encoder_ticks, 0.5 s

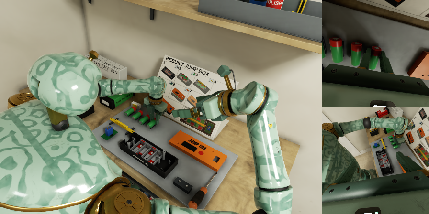R joints 85 50 -35 110 -85 100 -49, 417 -136 384, -5 84 -53, 100 0 -9, 110. L joints 80 25 -71 74 108 -117 -89, 584 162 39, 1 1 -100, 11 -99 -1, 25. Torso joints 284. Base. Camera -56 -440 804, 59 52 -61, 69 -72 5
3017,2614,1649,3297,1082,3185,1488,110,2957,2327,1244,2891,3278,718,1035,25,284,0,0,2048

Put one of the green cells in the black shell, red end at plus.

3017,2614,1650,3297,1082,3184,1488,110,3012,2370,1211,3034,3385,661,1179,15,284,0,0,2048
